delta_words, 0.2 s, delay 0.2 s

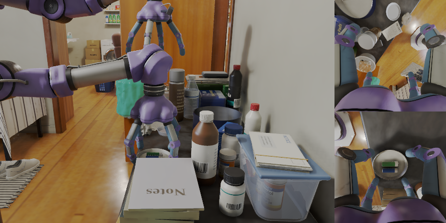R -35 361 739, 0 100 0, 67 0 -74, 119, tips 0 -69 179, 69 0 178, 0 69 179, -69 0 179. L -48 88 1079, 0 100 0, -22 0 -98, 195, tips 0 110 179, 110 0 179, 0 -110 179, -110 0 179. Camera 389, 0 30 95, 100 -1 0

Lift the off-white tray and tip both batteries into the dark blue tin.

R down 10 tipaway 0 open 2i501500500m500502500r498500500 L right 0
